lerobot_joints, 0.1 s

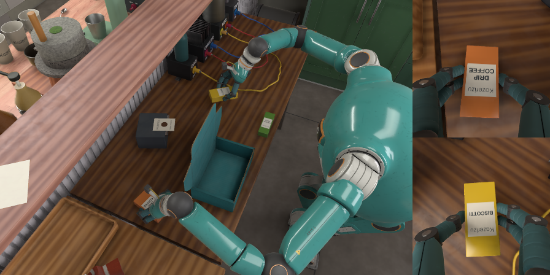R joints 87 60 -41 115 67 -83 124, 563 -105 885, 42 29 -86, 57 -82 0, 44, tips 0 -31 145, 12 30 146, -12 31 146. L joints 48 74 -7 92 -107 64 -90, 631 424 823, 58 -18 -79, -29 -96 0, 52, tips 0 35 146, 12 -34 147, -12 -35 147. Torso joints 362. Base. Camera 290 795 1808, 22 -57 -79, -93 -36 0
{"right_j1.pos": 86.7, "right_j2.pos": 59.7, "right_j3.pos": -40.9, "right_j4.pos": 115.4, "right_j5.pos": 67.4, "right_j6.pos": -83.3, "right_j7.pos": 124.1, "right_grip.pos": 35, "right_thumb_x.pos": 0.0, "right_thumb_y.pos": -31.1, "right_thumb_z.pos": 145.4, "right_index_x.pos": 11.5, "right_index_y.pos": 30.1, "right_index_z.pos": 146.3, "right_middle_x.pos": -11.5, "right_middle_y.pos": 30.6, "right_middle_z.pos": 146.2, "left_j1.pos": 47.7, "left_j2.pos": 73.7, "left_j3.pos": -6.6, "left_j4.pos": 91.9, "left_j5.pos": -106.9, "left_j6.pos": 64.2, "left_j7.pos": -89.8, "left_grip.pos": 41, "left_thumb_x.pos": 0.0, "left_thumb_y.pos": 34.8, "left_thumb_z.pos": 145.6, "left_index_x.pos": 11.5, "left_index_y.pos": -34.4, "left_index_z.pos": 146.8, "left_middle_x.pos": -11.5, "left_middle_y.pos": -34.7, "left_middle_z.pos": 146.6, "t1.pos": 362.0, "forward.pos": 0.0, "left.pos": 0.0, "turn_left.pos": 0.0}

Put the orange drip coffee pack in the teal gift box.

{"right_j1.pos": 86.5, "right_j2.pos": 60.0, "right_j3.pos": -40.7, "right_j4.pos": 116.0, "right_j5.pos": 67.3, "right_j6.pos": -83.5, "right_j7.pos": 124.9, "right_grip.pos": 23, "right_thumb_x.pos": 0.0, "right_thumb_y.pos": -19.0, "right_thumb_z.pos": 142.5, "right_index_x.pos": 11.5, "right_index_y.pos": 19.3, "right_index_z.pos": 143.7, "right_middle_x.pos": -11.5, "right_middle_y.pos": 21.3, "right_middle_z.pos": 144.3, "left_j1.pos": 48.7, "left_j2.pos": 74.5, "left_j3.pos": -6.4, "left_j4.pos": 92.1, "left_j5.pos": -106.1, "left_j6.pos": 65.4, "left_j7.pos": -89.4, "left_grip.pos": 29, "left_thumb_x.pos": 0.0, "left_thumb_y.pos": 32.5, "left_thumb_z.pos": 145.5, "left_index_x.pos": 11.5, "left_index_y.pos": -32.0, "left_index_z.pos": 146.7, "left_middle_x.pos": -11.5, "left_middle_y.pos": -32.2, "left_middle_z.pos": 146.6, "t1.pos": 362.0, "forward.pos": 0.0, "left.pos": -0.1, "turn_left.pos": 0.0}
